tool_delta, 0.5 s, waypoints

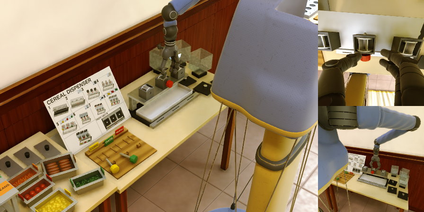R 69 1294 2044, -1 100 -2, 65 2 76, 50, tips 0 -37 177, 15 35 179, -15 36 178. Base. Camera 1522, 1 60 80, 100 -1 0

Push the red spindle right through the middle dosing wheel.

R526513520504500500501t500500500i500500500m500500500 B500500500
